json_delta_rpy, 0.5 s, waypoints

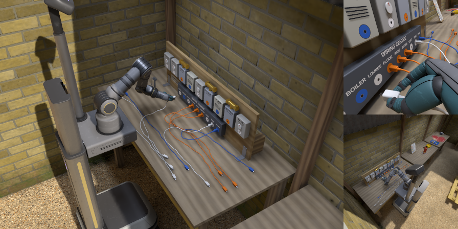R 525 124 88, 81 12 -57, 14 -99 0, 4, tips 13 27 104, 13 48 105, 5 38 53. Base. Camera -300 -1344 1318, 38 68 -63, 87 -49 -1

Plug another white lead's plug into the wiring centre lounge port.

{"arm": {"position": {"x": 50.5, "y": -46.6, "z": -26.0}, "rotation": {"roll": 0.0, "pitch": 0.0, "yaw": -10.8}, "grip": 0.00, "thumb": {"thumb_x": 0.4, "thumb_y": 10.9, "thumb_z": -3.7}, "index": {"index_x": 2.3, "index_y": -10.6, "index_z": -3.7}, "middle": {"middle_x": 0.0, "middle_y": 0.0, "middle_z": -0.2}}, "base": {"forward": 0.1, "left": -0.1, "turn_left": 0.0}}
